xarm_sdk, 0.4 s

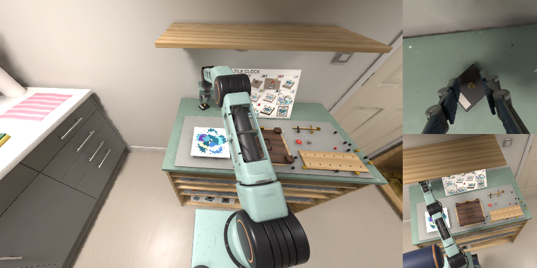R 800 165 916, 42 6 -91, 17 -99 1, 36. Base. Camera -2 140 1490, 65 4 -76, 6 -100 0
arm.set_servo_cartesian([800.1, 164.9, 915.9, 179.5, -24.9, 9.8])
arm.set_gripper_position(221)
base.move(0.0, 0.0, 0.0)

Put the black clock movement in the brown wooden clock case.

arm.set_servo_cartesian([800.1, 164.6, 901.8, 179.5, -24.9, 9.8])
base.move(0.0, -0.1, 0.0)
